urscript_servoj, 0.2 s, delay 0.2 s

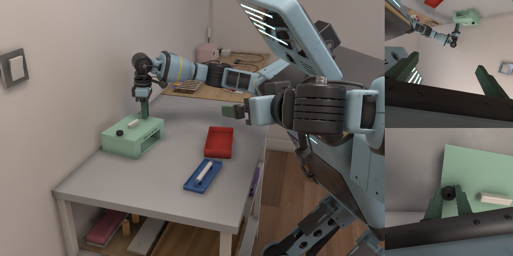R joints 99 73 -51 78 -100 105 -157, 494 -586 95, -1 0 -100, 36 93 -1, 24. L joints 26 127 24 112 17 60 101, 408 172 406, 0 -94 -34, 100 0 -1, 110. Torso joints 308. Base. Camera 730 785 683, -27 -86 -43, -95 30 0
servoj([1.7355, 1.2785, -0.8829, 1.3690, -1.7517, 1.8289, -2.7478]) # right
rq_move(199) # right
servoj([0.4567, 2.2189, 0.4226, 1.9518, 0.2966, 1.0421, 1.7560]) # left
rq_move(0) # left
set_torso([0.308])
set_base([0.000, 0.000, 0.0000])

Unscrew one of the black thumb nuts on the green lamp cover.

servoj([1.7325, 1.2796, -0.8796, 1.3702, -1.7509, 1.8275, -2.7010]) # right
rq_move(175) # right
